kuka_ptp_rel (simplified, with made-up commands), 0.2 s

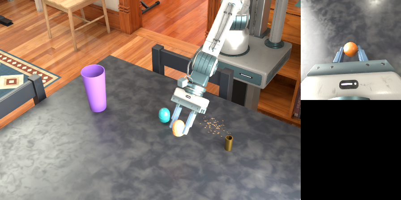R joints -31 38 -21 91 2 14 18, 740 153 95, 65 -1 -76, -3 -100 -1, 41. Torso joints 578. Camera 1557 680 985, -62 -48 -62, -59 80 -4

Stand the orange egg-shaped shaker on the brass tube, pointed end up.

PTP_REL {A1 -9.14, A2 -0.84, A3 -5.68, A4 3.03, A5 -0.38, A6 0.07, A7 5.35}
GRIP(36.8)
